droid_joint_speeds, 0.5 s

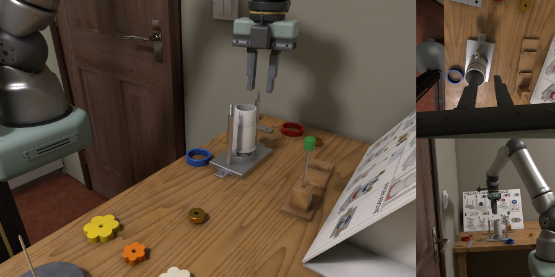R joints 50 29 -19 91 10 62 95, 274 -491 174, -1 0 -100, 23 -97 -1, 27. Torso joints 512. Camera -245 -762 349, 70 55 -46, 61 -79 0

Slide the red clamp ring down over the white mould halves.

[0.08, 0.07, 0.27, -0.16, -0.13, 0.05, -1.02, 0.66, 0.000]
